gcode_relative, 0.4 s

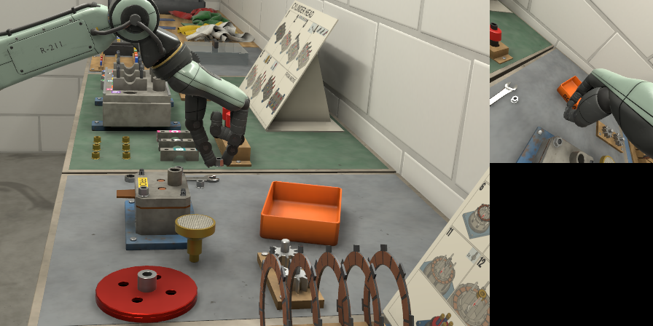R 555 281 100, 6 3 -100, 87 49 6, 0, tips 19 44 149, 22 70 150, 8 53 77, -14 51 68. Camera 911 -761 452, -27 91 -31, 95 30 5

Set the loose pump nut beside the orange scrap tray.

G91 G1 X5.5 Y54.5 Z-59.0 A0.1 B0.0 C-2.4 S0.3
M100 (thumb) 1.6 -0.6 0.5
M100 (middle) 0.0 1.0 -0.9
M100 (ring) 0.0 1.0 -0.9
